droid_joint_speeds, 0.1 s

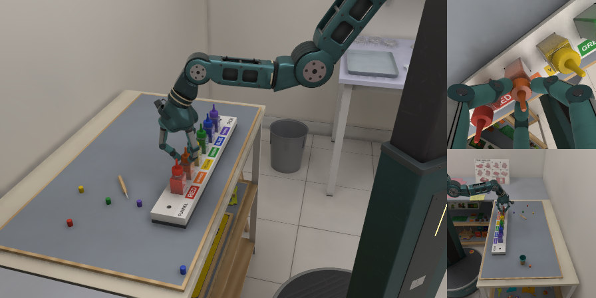R joints -64 24 72 6 -63 170, 279 432 114, -4 -11 -99, -28 -95 11, 26, tips 0 -21 152, 19 11 152, -17 10 152. Torso joints 824. Base. Camera -580 731 706, 76 -36 -54, -43 -90 -1

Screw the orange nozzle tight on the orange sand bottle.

[-0.01, 0.01, 0.33, 0.02, -0.35, -0.01, 0.81, 0.000, 0.000, 0.000, 0.000, 0.000, 0.000, 0.000, 0.000, 0.000, 0.000, 0.000, 0.000, 0.00]
